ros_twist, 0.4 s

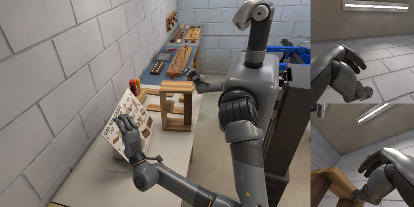R 410 -309 280, 21 98 -1, 5 0 100, 40, tips 17 19 124, 26 75 124, 6 75 125, -15 75 121. L 460 294 385, 85 -51 8, 12 3 -99, 41, tips 17 -18 123, 26 -76 125, 6 -76 124, -15 -77 121. Base. Camera 39 775 892, 40 -72 -57, -90 -44 -8

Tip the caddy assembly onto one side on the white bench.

right_twist: {linear: {x: -0.035, y: 0.086, z: 0.016}, angular: {x: 0.15, y: -0.28, z: 0.27}}
right_gripper: {position: 0.040}
right_thumb: {thumb_x: 0.000, thumb_y: 0.000, thumb_z: 0.000}
right_index: {index_x: 0.000, index_y: 0.000, index_z: 0.000}
right_middle: {middle_x: 0.000, middle_y: 0.000, middle_z: 0.000}
right_ring: {ring_x: 0.000, ring_y: 0.000, ring_z: 0.000}
left_twist: {linear: {x: 0.000, y: 0.000, z: 0.000}, angular: {x: 0.00, y: 0.00, z: 0.00}}
left_gripper: {position: 0.042}
left_thumb: {thumb_x: 0.000, thumb_y: 0.000, thumb_z: 0.000}
left_index: {index_x: 0.000, index_y: 0.000, index_z: 0.000}
left_middle: {middle_x: 0.000, middle_y: 0.000, middle_z: 0.000}
left_ring: {ring_x: 0.000, ring_y: 0.000, ring_z: 0.000}
cmd_vel: {linear: {x: 0.000, y: 0.000}, angular: {z: 0.000}}
